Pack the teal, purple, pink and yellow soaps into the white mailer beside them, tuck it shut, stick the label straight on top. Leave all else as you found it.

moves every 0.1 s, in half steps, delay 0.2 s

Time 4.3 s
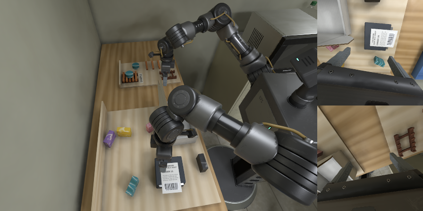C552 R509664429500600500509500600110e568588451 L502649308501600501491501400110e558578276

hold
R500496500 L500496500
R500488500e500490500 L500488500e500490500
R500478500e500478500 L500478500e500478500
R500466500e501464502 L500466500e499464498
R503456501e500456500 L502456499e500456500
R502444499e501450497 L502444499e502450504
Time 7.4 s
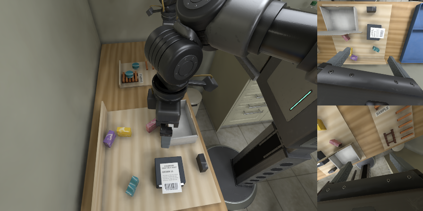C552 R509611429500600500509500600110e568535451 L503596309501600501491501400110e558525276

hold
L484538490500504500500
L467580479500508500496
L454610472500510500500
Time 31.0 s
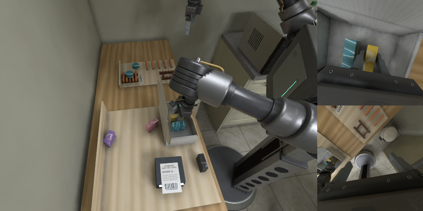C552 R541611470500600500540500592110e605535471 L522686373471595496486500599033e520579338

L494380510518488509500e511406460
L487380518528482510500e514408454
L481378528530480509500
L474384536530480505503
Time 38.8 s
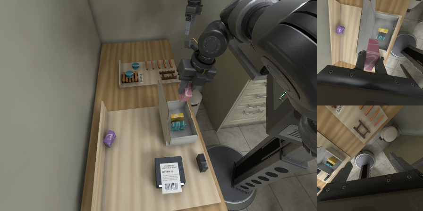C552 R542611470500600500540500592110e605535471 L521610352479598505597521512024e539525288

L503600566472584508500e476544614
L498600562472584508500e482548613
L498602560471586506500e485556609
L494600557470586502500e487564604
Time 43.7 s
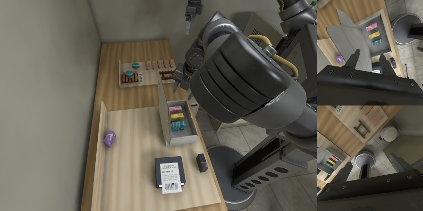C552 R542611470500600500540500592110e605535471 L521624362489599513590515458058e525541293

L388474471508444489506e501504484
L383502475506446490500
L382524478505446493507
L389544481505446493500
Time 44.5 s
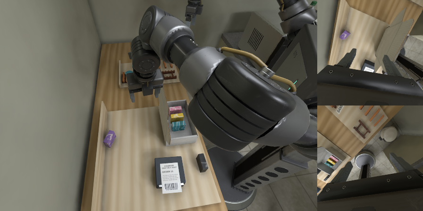C552 R542611470500600500540500592110e605535471 L482619351493598518595501532078e522547288

L422598484503452501500
L426602484504452503500
L431604484503452505500
L434606482503452505500
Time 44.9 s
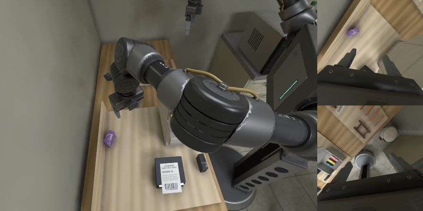C552 R542611470500600500540500592110e605535471 L465636347489598516579499561078e516559292

L437608483502452508500
L440610484503452510500
L443608487503456510500
L456590489503464510500
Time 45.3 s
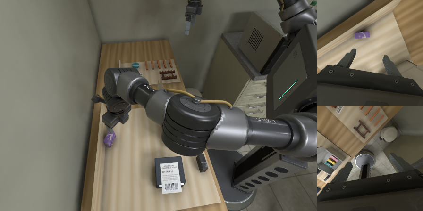C552 R542611470500600500540500592110e605535471 L454653344483597514559498581078e512574296

L470566495502472508500
L486538498501484506500
hold
hold
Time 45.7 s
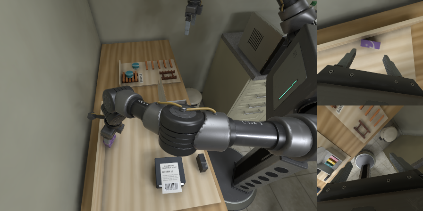C552 R541611470500600500540500592110e605535471 L443673341474596509532500595078e510587301

hold
hold
L493522504
L488546506
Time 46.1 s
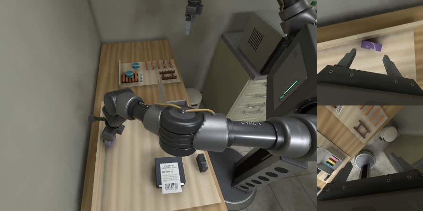C552 R542611470500600500540500592110e605535471 L443675341472596509530500596078e510589301

L484562508
L481560508
L485550506
L490538503
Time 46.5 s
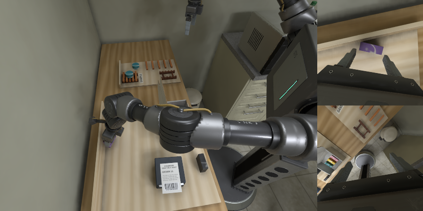C552 R542611470500600500540500592110e605535471 L441682342472596509530500595078e510595306

L496518500
L498506501
hold
L500500500500500500480
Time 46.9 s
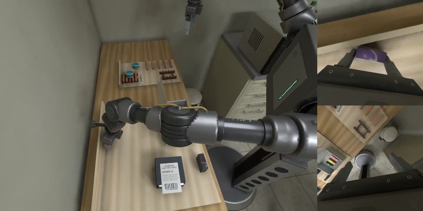C552 R541611470500600500540500592110e605535471 L438689342472596509530500595078e512602312

hold
hold
hold
hold
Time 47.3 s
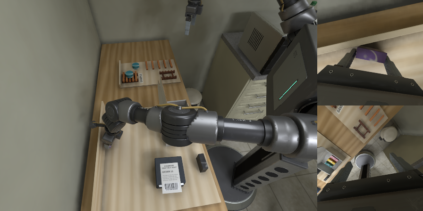C552 R542611470500600500540500592110e605535471 L438689342472596509530500595073e512602313

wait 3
L505484497
L512464496
L515440494
L522424491500502500500
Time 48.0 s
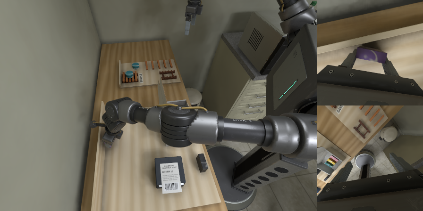C552 R541611470500600500540500592110e605535471 L439688342472596509530500595067e512601312

L526410477504516495500e496420423
L534400462507532492500
L547402453509540491500
L563408451510542493500
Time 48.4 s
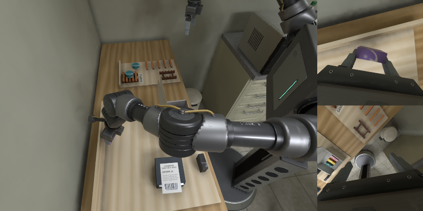C552 R541611470500600500540500592110e605535471 L443673340474596512536498593067e510590301

L579416456509542495500
L590420464507542496500
L600426475505540497500
L604430479504540498500
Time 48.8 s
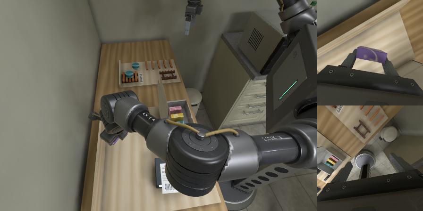C552 R541611469500600500540500592110e604535471 L455656331482595524559492580067e513575279

L606434483503540501500
L607436485501542502500
L611440487499542503500
L613444491497542504500e538468448
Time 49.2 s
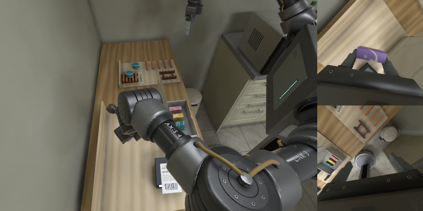C552 R542611470500600500540500592110e605535471 L475642327488595530578491562067e521568261

L613450495498542505500e536472456
L617456500497542506500e533472464
L618466506495542507500
L619478512492542506500
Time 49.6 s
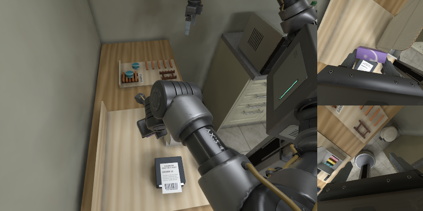C552 R542611470500600500540500592110e604535471 L496632325493595531592495538067e528562250

L615504526496532505500
L606530539
L581562552499506498500e468502551
L556584559e452512572
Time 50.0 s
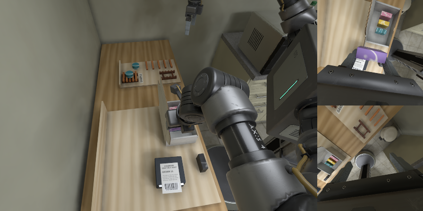C552 R542611469500600500540500592110e604535471 L518630328495595529599501515067e532558247

L531600563e443534584
L515604562e443550584
L502608560e446562582
L496606556e454566576
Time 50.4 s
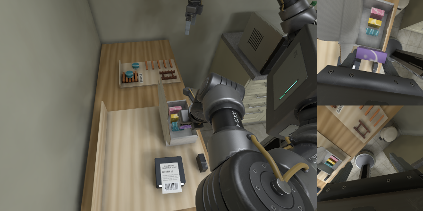C552 R542611470500600500540500592110e605535471 L528646339496596528599500514067e524561260

L494588544
L493566531
L497536515
hold
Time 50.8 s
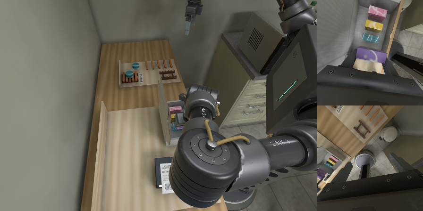C552 R541611470500600500540500592110e605535471 L528663348496596528599500514067e515572274

L500500500
hold
hold
L504524503
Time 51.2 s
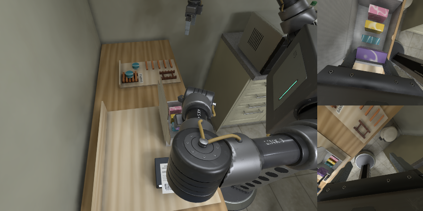C552 R541611470500600500540500592110e605535471 L527667350496596529599500514067e514576277

L507552505
L506574503
L503580501
L500572500e496552505
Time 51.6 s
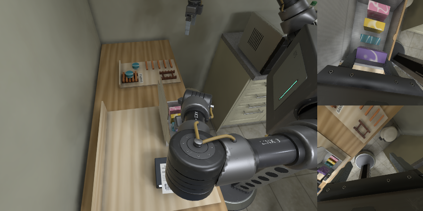C552 R542611470500600500540500592110e605535471 L528673351496596528599500514067e513579278

L502558499
L500536500
L502524499
L500510500
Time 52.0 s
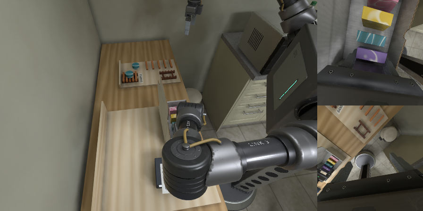C552 R541611470500600500540500592110e605534471 L528686351496596529599500514067e512590280

hold
hold
hold
L502500499500500500510
L502500499500500500509
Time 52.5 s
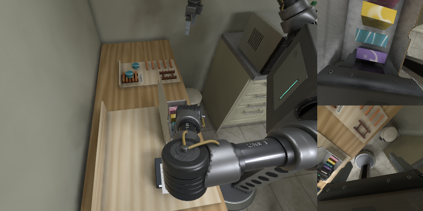C552 R542611470500600500540500592110e605535471 L528689351496596529599500514067e512593280

hold
L500500500
L500488500
L500468500
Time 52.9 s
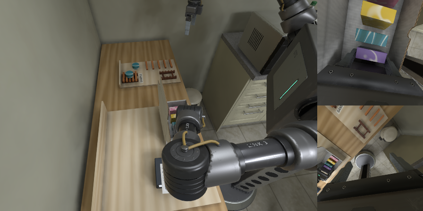C552 R542611470500600500540500592110e605535471 L528689351496596529599500514076e512593280

L500438500
L500410500
L501402515498502501500e506416515
L503412541491506500500
